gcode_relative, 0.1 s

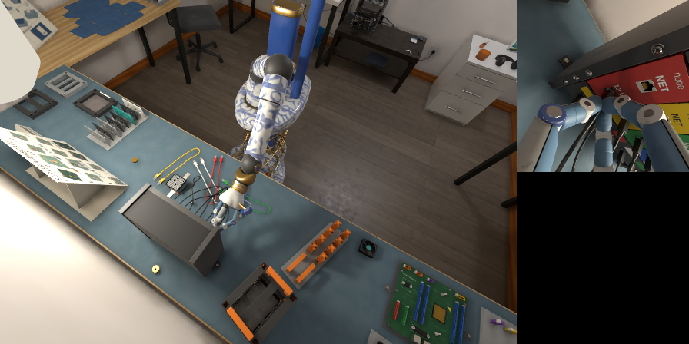R 746 172 128, 84 -7 -53, 19 -89 42, 1, tips 0 -9 147, 5 4 145, -9 6 147. Base. Camera 951 372 953, -49 -18 -85, -44 89 7

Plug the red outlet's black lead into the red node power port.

G91 G1 X1.0 Y-0.1 Z-0.2 A0.0 B0.0 C0.0 S0.0
M100 (thumb) 0.0 1.7 -1.5
M100 (index) -1.5 -1.0 -1.0
M100 (middle) 1.1 -0.5 -1.0
